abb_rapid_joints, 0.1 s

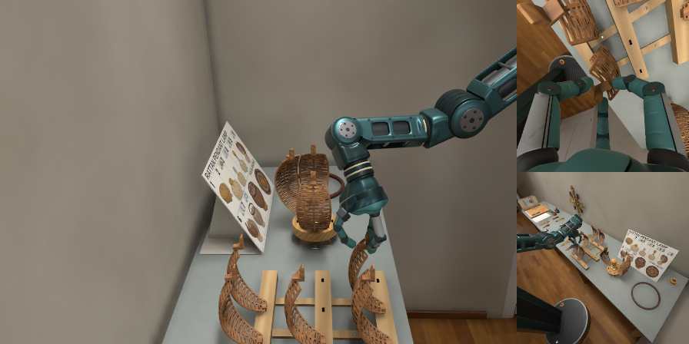R joints -51 49 46 41 -104 83, 350 448 224, -3 -2 -100, 91 -41 -2, 33, tips 0 -26 151, 22 13 150, -21 12 150. Torso joints 831. Base. Camera -116 1244 855, 62 -65 -44, -74 -67 -7
MoveAbsJ [-51.1,49.0,45.5,40.5,-104.5,82.7], vmax, fine, tool0;
g_MoveTo 33.2;
Set_thumb [0.0,-25.5,150.7];
Set_index [21.8,12.6,150.1];
Set_middle [-20.9,12.1,150.4];
Set_torso [830.9];
Set_base [0.0,0.0,0.0];

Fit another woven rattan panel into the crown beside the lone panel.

MoveAbsJ [-51.2,49.0,44.3,40.3,-103.3,81.7], vmax, fine, tool0;
g_MoveTo 29.1;
Set_thumb [0.0,-24.4,150.7];
Set_index [20.7,12.1,150.8];
Set_middle [-20.4,12.1,150.7];
Set_base [-0.1,0.0,0.0];
